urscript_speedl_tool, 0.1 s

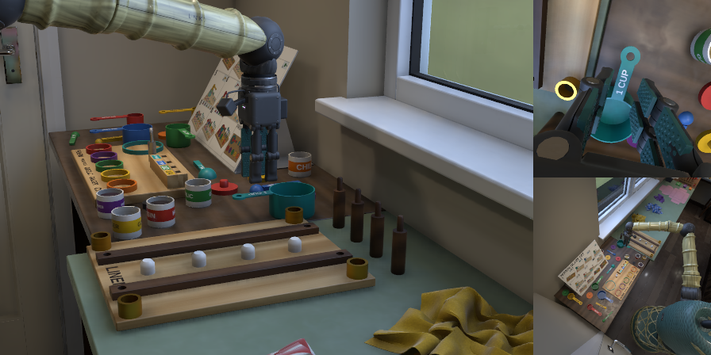R -15 402 1322, -1 100 -1, -36 0 93, 32. Base. Camera 497, 0 30 95, 100 0 0

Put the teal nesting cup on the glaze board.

speedl(in_tool([0.012, -0.002, 0.043, 0.00, 0.00, -0.04]), a=5)
rq_move(183)
set_base([0.000, 0.000, 0.00])
